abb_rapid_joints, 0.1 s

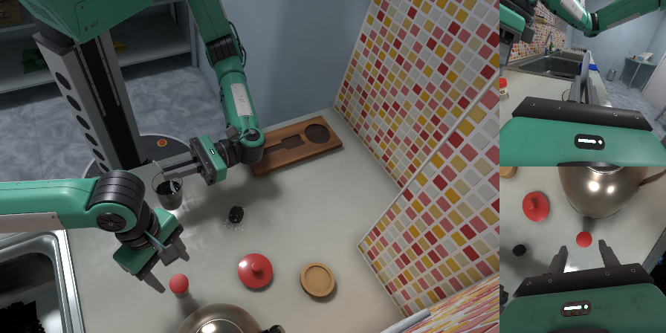R joints 38 58 -46 107 -126 78 -144, 598 -371 104, 34 2 -94, 3 -100 0, 62. L joints 29 -1 -47 72 -66 73 -88, 451 -214 123, -47 -88 8, -88 47 0, 10. Torso joints 736. Base. Camera 809 -491 755, -28 51 -81, 83 56 7
T_ROB_R: MoveAbsJ [38.4,58.3,-45.6,106.8,-125.5,78.2,-143.8], vmax, fine, tool0;
T_ROB_R: g_MoveTo 61.7;
T_ROB_L: MoveAbsJ [29.3,-1.1,-47.3,72.2,-65.8,72.7,-87.8], vmax, fine, tool0;
T_ROB_L: g_MoveTo 9.8;
Set_torso [736.4];
Set_base [0.0,0.0,0.0];

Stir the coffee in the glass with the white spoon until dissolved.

T_ROB_R: MoveAbsJ [38.4,58.3,-45.6,106.7,-125.5,78.1,-143.9], vmax, fine, tool0;
T_ROB_L: MoveAbsJ [28.8,-2.4,-48.3,72.2,-66.7,71.2,-87.7], vmax, fine, tool0;
T_ROB_L: g_MoveTo 7.2;
